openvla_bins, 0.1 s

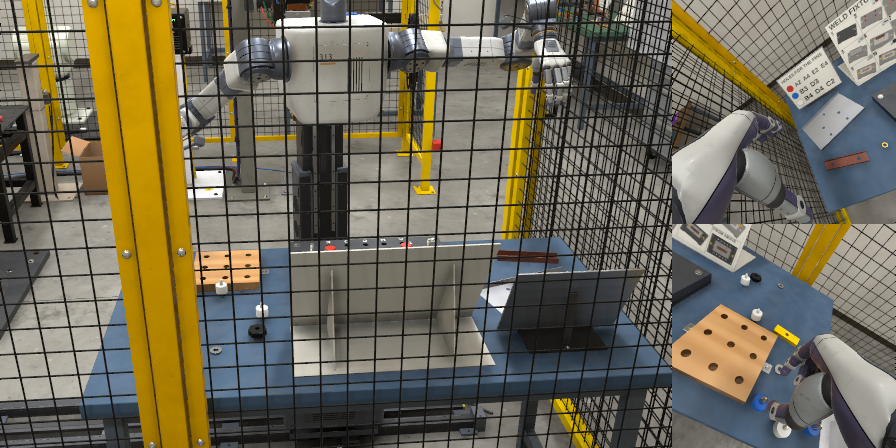R -400 -13 1911, 20 89 42, 9 41 -91, 22, tips 15 21 124, 15 72 126, 6 44 74, -10 40 66, -21 39 59. L 528 -329 1872, 0 91 41, -16 -41 90, 96, tips 15 12 123, 21 -106 124, 4 -106 125, -13 -107 122, -28 -104 102. Base. Camera 910, 0 -91 -42

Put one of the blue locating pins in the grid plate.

128 136 131 128 128 128 57 128 128 128 128 128 128 128 128 128 128 128 128 128 128 128 128 128 128 128 128 128 255 128 128 128 128 128 128 128 128 128 128 128 128 128 128 128 128 128 128
